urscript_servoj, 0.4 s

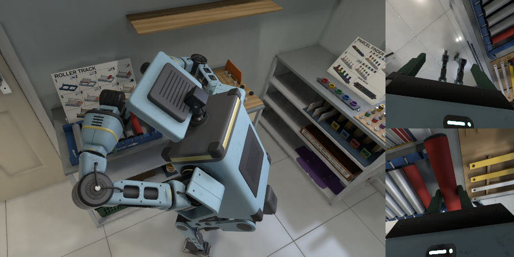R joints 122 56 -75 116 -85 103 106, 466 -266 905, 0 -1 -100, -71 -70 0, 37. L joints 154 34 -85 108 -58 102 -101, 413 129 1066, 0 0 -100, 0 -100 0, 110. Torso joints 309. Base. Camera -7 665 1880, 16 -64 -75, -95 -31 7
servoj([2.1258, 0.9696, -1.3110, 2.0159, -1.4839, 1.7962, 1.8485]) # right
rq_move(169) # right
servoj([2.6957, 0.5986, -1.4881, 1.8903, -1.0132, 1.7807, -1.7692]) # left
rq_move(0) # left
set_torso([0.309])
set_base([0.000, 0.000, 0.0000])

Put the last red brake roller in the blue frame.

servoj([2.1050, 0.7834, -1.3360, 1.9141, -1.5395, 1.7716, 1.9236]) # right
rq_move(192) # right
servoj([2.6951, 0.5992, -1.4882, 1.8924, -1.0133, 1.7791, -1.7681]) # left
set_base([0.000, 0.000, -0.0001])
